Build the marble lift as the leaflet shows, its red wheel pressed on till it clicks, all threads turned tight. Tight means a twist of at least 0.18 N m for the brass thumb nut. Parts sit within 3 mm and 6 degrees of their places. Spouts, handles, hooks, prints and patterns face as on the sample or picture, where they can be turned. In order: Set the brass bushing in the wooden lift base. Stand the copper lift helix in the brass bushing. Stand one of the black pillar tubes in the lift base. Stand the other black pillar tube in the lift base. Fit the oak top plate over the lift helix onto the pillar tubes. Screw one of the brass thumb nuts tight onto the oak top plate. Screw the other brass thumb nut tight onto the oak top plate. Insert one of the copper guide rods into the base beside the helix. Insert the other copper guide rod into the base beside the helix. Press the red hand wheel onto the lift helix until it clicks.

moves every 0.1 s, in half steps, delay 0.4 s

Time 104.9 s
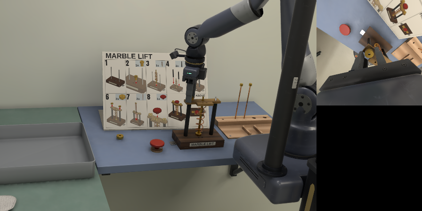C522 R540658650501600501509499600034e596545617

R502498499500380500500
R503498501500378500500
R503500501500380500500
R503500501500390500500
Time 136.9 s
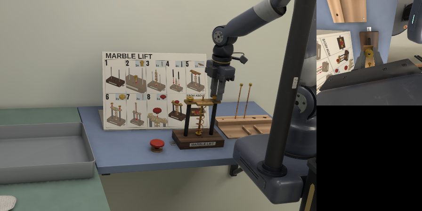C522 R565657657501600500533500406025e610541614

hold
R500500500500490500500
R500500500500470500500
R500500500500460500500
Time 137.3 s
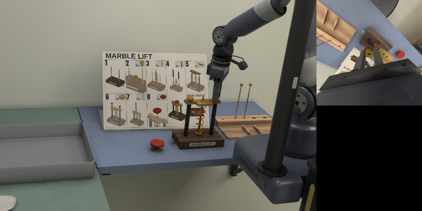C522 R565658657501600500450501413035e610541614

R503500501500458500500
R502498499500460500500
R502498499500456500500
R502500499501428502500
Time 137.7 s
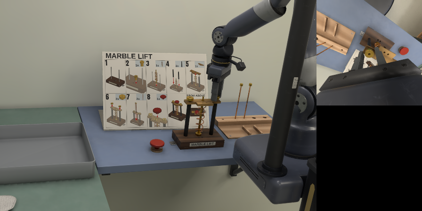C522 R565658657501600500465501406035e610541614

R503500501501398502500
R503498501500382500500
R500498500500380500500
R500500500500380500500
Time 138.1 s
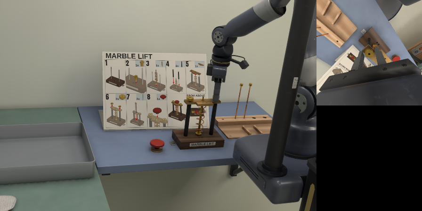C522 R565658657501600501504501400035e610541614

R502500499500380500500
R503500501500378500500
R503500501500378500500
R502500499500380500500
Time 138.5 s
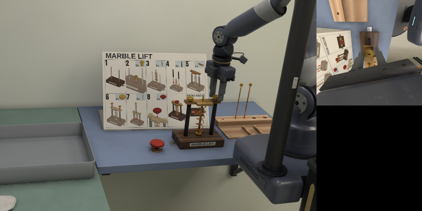C522 R564658657500600501572500431035e610541614

R502498499500382500500
R502498499500380500500
R501498502500378500500
R501500502500378500500
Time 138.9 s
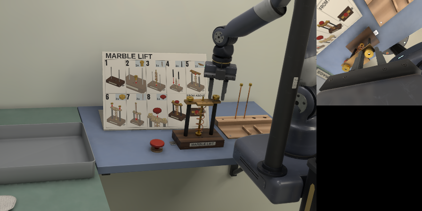C522 R565658657500600501599500514035e610541614

R502500499500382500500
R502500499500380500500
R502498499502380499500
R503500501502378499500
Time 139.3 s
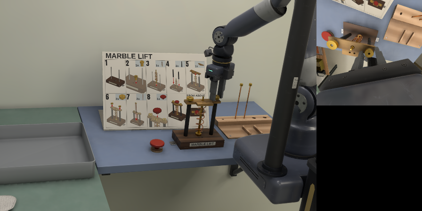C522 R565658657500600500541500591035e610541614

R502500499500388500500
R502500499500430500500
R503498501500474500500
hold
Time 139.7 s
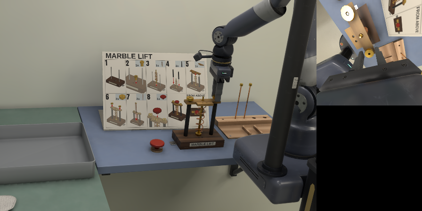C522 R565658657501600501464500593035e610541614

hold
R500500500500504500485
R500500500500512500500
R502500499500552500500
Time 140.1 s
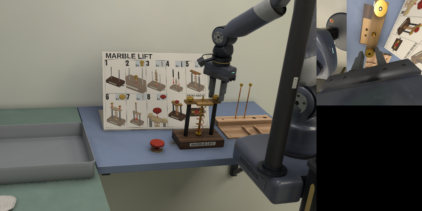C522 R565658657501600500428500570035e610541614

R502500499500594500500
R502500499500616500500
R502500499500622500493
R502500499500622500504
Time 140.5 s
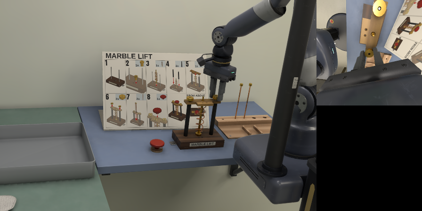C522 R565658657501600500434500576025e610541614

R502500499500614500500
R502500499500588500500
R502500499500556500500
R503500501500542500500
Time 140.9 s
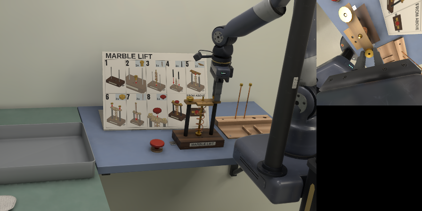C522 R565658657501600500513500599024e610541614

R503500501500540500500
R503500501500540500500
R503500501500544500500
R503500501500572500500
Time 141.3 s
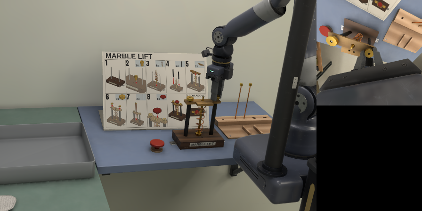C522 R565658657501600500569499573024e610541614

R503500501500602500500
R503500501500618500500
R503500501502620499500
R503500501502618499500
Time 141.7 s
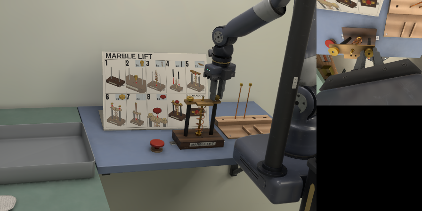C522 R565658657501600500587499549024e610541614

R503500501500620500500
R503500501500620500500
R503500501500620500500
R503500501500618500500
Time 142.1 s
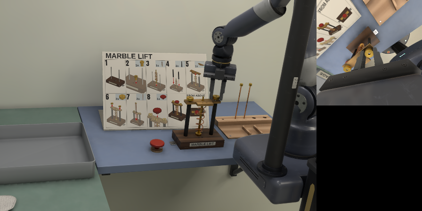C522 R564658657501600501589500455024e610541614

R503500501500618500500
R503500501500620500500
R503500501502614499510
R503500501502574499500
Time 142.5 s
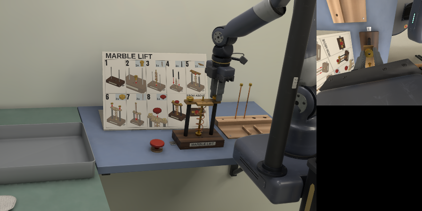C522 R564658657501600500532500405024e610541614

R502498499500522500500
R502498499500456500500
R503498501500406500500
R502500499500382500500
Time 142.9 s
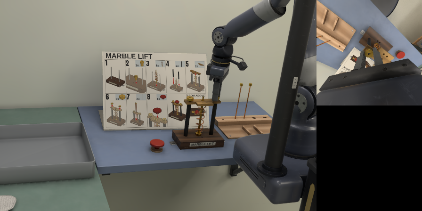C522 R565658657501600501449501414034e610541614

R502500499500378500500
R500500500500378500500
R501498502500380500500
R503498501500380500500
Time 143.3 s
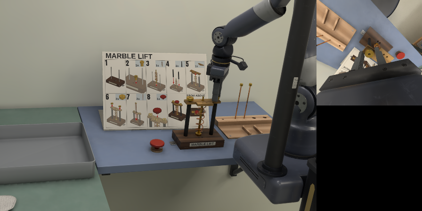C522 R565658657501600501502501400034e610541614

R502500499500380500500
R502500499500382500500
R502500499499380498500
R503498501499378498500
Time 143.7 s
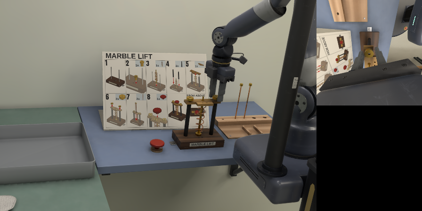C522 R565658657501600501573500431034e610541614

R500498500500380500500
R502500499500380500500
R502500499500380500500
R503500501499380498500
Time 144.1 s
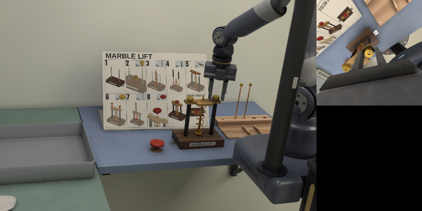C522 R565658657501600501597499524034e610541614

R501498502499378498500
R500500500500380500500
R502500499500380500500
R502498499500378500500
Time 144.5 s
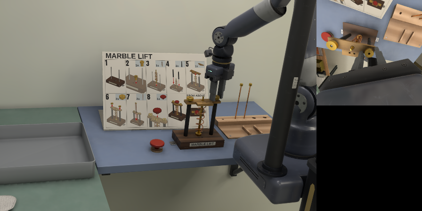C522 R565658657501600501552499586034e610541614

R503498501500378500500
R503500501500380500500
R502500499500382500500
R502500499500380500500
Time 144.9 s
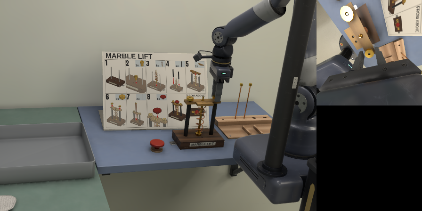C522 R565658657501600501455500589034e610541614

R502498499500388500500
R503498501500430500500
R501500502500474500500
hold
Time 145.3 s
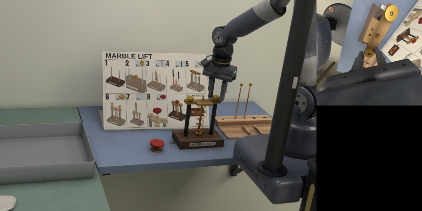C522 R565658657501600501405501531034e610541614

R502500499
R502498499500502500485
hold
R502500499500512500500
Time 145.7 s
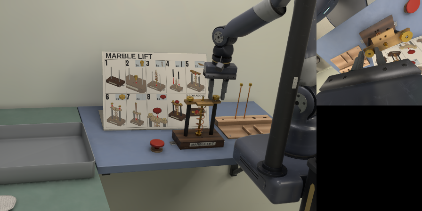C522 R565658657501600501401501488034e610541615

R502500499500552500500
R502500499500596500500
R502500499500616500493
R502500499500620500504
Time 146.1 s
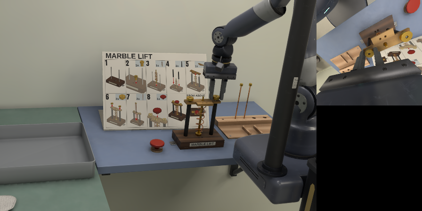C522 R565658657501600501400501490025e610541614

R502500499500620500500
R502500499500622500500
R502500499500620500500
R502500499500620500500
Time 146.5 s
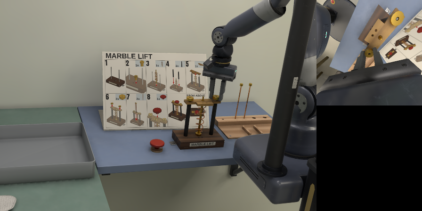C522 R565658657501600500417501556024e610541614

R502500499500620500500
R502500499500620500500
R503500501500620500500
R503500501500622500500
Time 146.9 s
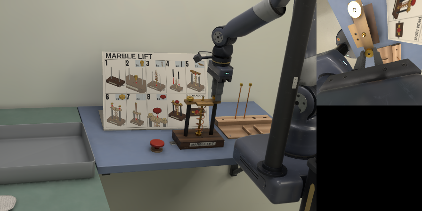C522 R565658657501600500503500600024e610541615

R503500501502620499500
R502500499502620499500
R502500499500620500500
R503500501500620500500
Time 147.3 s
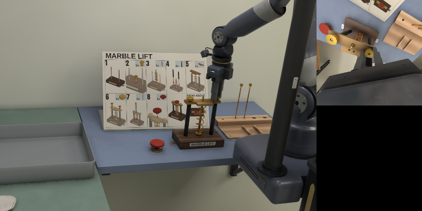C522 R565658657501600500580500559024e610541615

R503500501500620500500
R503500501500622500500
R503500501500622500500
R503500501500620500500
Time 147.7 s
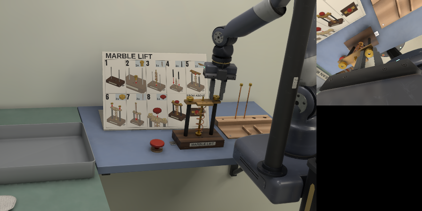C522 R565658657500600500599500486024e610541614

R503500501500620500500
R503500501500612500510
R503500501500574500500
R502500499500520500500
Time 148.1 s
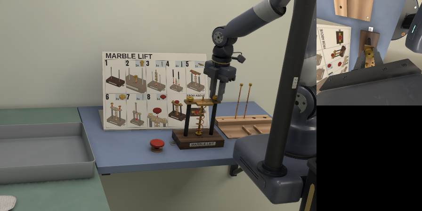C522 R564658657501600501540500408024e610541614

R502498499500456500500
R502498499500406500500
R500500500500384500500
R500500500500382500500
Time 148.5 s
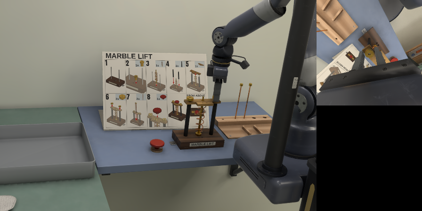C522 R565658657501600501487501401034e610541615

R503500501500380500500
R503498501500380500500
R502498499500380500500
R502498499500378500500
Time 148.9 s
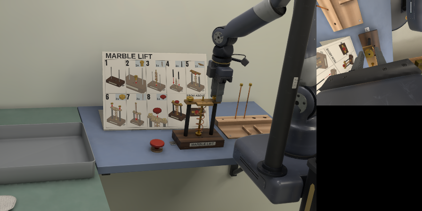C522 R565658657501600501553500415034e610541615

R502500499500380500500
R501500502500380500500
R501500502500380500500
R502500499500380500500
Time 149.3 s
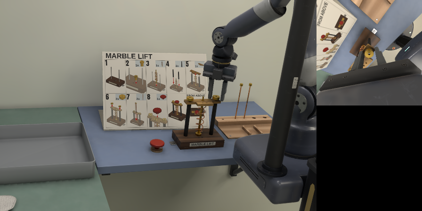C522 R565658657501600501599499488034e610541614

R502500499499378498500
R502498499499380498500
R502498499500380500500
R503500501500380500500
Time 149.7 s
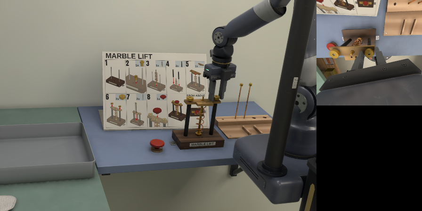C522 R565658657500600501563499578034e610541614

R503500501500380500500
R500500500500380500500
R502498499500380500500
R503498501500380500500
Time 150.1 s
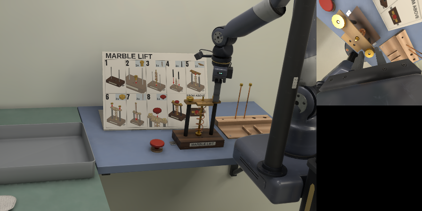C522 R565658657501600500489500599034e610541615

R503500501500380500500
R502500499500388500500
R502500499500430500500
hold
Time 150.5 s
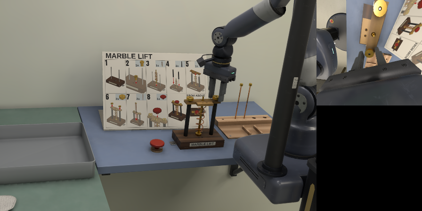C522 R565658657501600501416501554034e610541614

hold
hold
R500498500500502500485
R500498500500510500500
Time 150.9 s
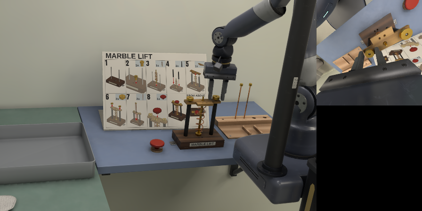C522 R565658657501600501400501492034e610541614

R503500501500552500500
R503500501500596500500
R503500501500616500500
R503500501500620500493
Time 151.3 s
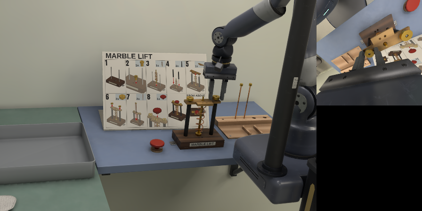C522 R565658657501600501400501495025e610541614

R503500501500622500504
R503500501500620500500
R503500501500620500500
R503500501500622500500
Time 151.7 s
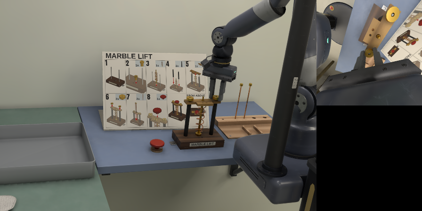C522 R564658657501600500426501567024e609542615

R503500501500620500500
R503500501500620500500
R502500499500620500500
R502500499502618499500
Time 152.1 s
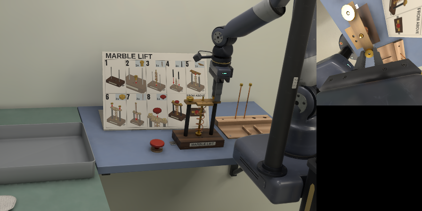C522 R564658657501600500507500600024e609542615

R502500499502620499500
R503500501500614500500
R503500501500590500500
R503500501500560500500
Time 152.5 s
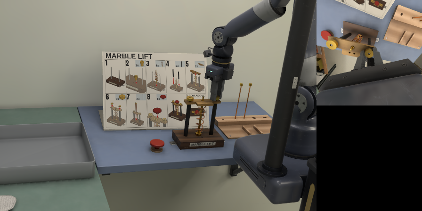C522 R564658657501600500582499557024e610542615

R502500499500542500500
R502500499500538500500
R502500499500540500500
R502500499500544500500
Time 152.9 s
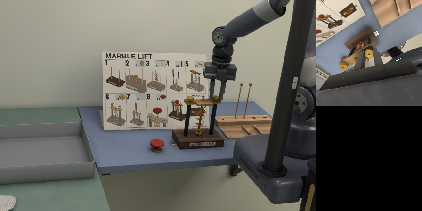C522 R565658657501600500600499494024e610542615

R502500499500572500500
R503500501500602500500
R503500501500618500500
R503500501500620500500
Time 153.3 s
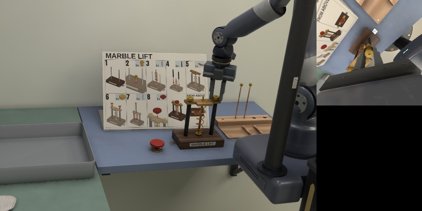C522 R565658657501600500593500464024e610541615

R502500499500620500500
R502500499500614500510
R502500499500572500500
R503500501500520500500
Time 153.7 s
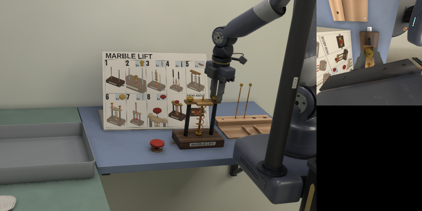C522 R565658657501600500528500404024e610541615

R503498501500458500500
R500498500500406500500
R500498500500382500500
R502500499500380500500
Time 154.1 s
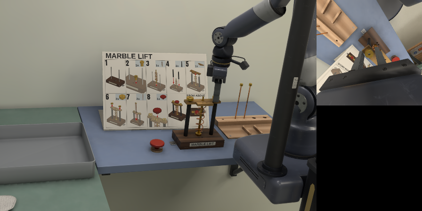C522 R565658657501600500486501401034e610542615

R503500501500380500500
R503500501500380500500
R502500499500378500500
R502498499500380500500
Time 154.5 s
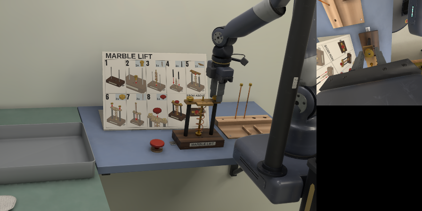C522 R565658657501600501559500419034e610542615

R500498500500380500500
R501500502500380500500
R503500501500380500500
R502500499500382500500
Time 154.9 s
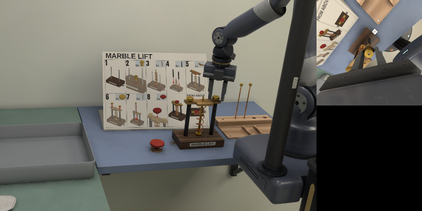C522 R565658657501600501600499497034e610541614

R502498499500380500500
R502498499499378498500
R503500501499378498500
R502500499500378500500
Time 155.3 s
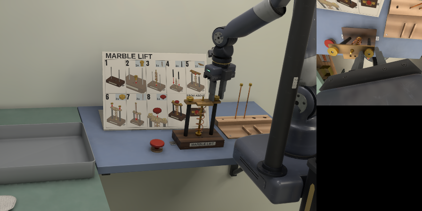C522 R565658657500600501566499575034e610541615

R502500499500382500500
R502498499500380500500
R501500502500378500500
R501500502500380500500
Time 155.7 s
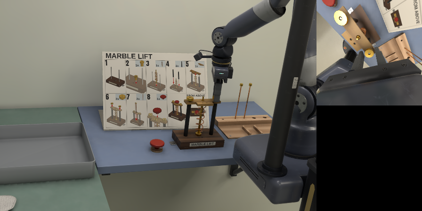C522 R565658657501600500481500598034e610542615

R503500501500380500500
R502498499500388500500
R502498499500428500500
hold
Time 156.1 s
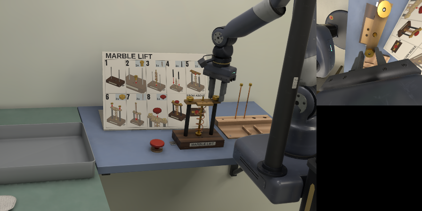C522 R565658657501600501412501547034e609542615

hold
hold
R503500501500502500485
R503500501500510500500
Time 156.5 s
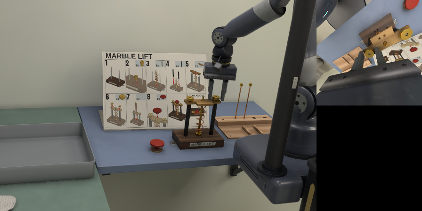C522 R565658657501600501400501494034e610542615

R502500499500552500500
R502500499500596500500
R502500499500616500500
R502500499500620500493
R502500499500620500504
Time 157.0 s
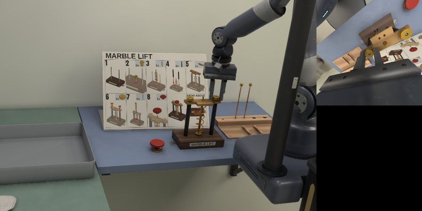C522 R565658657501600501401501512024e609542615

R502500499501614502500
R502500499501586502500
R502500499500558500500
R502500499500544500500
